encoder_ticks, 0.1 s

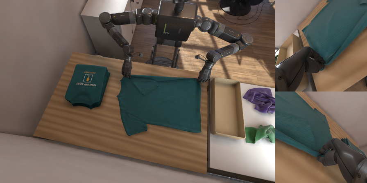R joints 95 76 -103 128 41 -54 66, 458 -289 24, 10 1 -100, 99 7 10, 2, tips 16 37 125, 21 53 126, 6 54 126, -13 53 122, -29 55 110. L joints 38 78 -38 137 54 -72 50, 383 284 33, -8 1 -100, -99 12 8, 0, tips 14 -43 124, 21 -55 127, 4 -54 126, -13 -47 121, -28 -49 109. Torso joints 209. Base. Camera 1037 -83 1070, -39 -9 -92, -21 98 -1
3128,2916,872,3507,2509,1429,2799,2,16,37,125,21,53,126,6,54,126,-13,53,122,-29,55,110,2486,2932,1616,3607,2660,1229,2619,0,14,-43,124,21,-55,127,4,-54,126,-13,-47,121,-28,-49,109,209,0,0,2048

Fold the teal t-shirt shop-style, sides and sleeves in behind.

3132,2913,873,3502,2527,1428,2788,33,15,21,124,21,72,125,4,71,125,-14,71,122,-28,71,110,2486,2932,1616,3607,2661,1229,2618,0,20,-79,104,19,-32,116,5,-43,120,-13,-47,121,-28,-49,109,209,0,0,2048
